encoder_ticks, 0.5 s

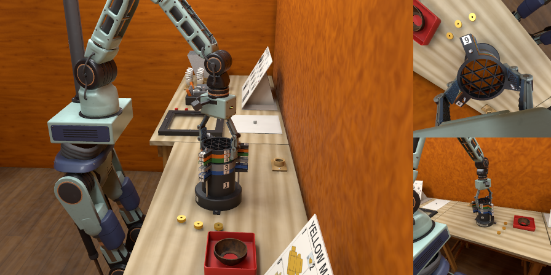R joints 21 26 2 113 -1 41 105, 451 -150 179, 0 0 -100, -83 56 0, 107. Torso joints 418. Base. Camera 505 -1315 718, -7 92 -39, 100 7 -1
2288,2348,2068,3329,2037,2515,3247,107,418,0,0,2048

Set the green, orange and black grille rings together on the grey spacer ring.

2288,2359,2068,3331,2036,2502,3241,98,418,0,0,2048
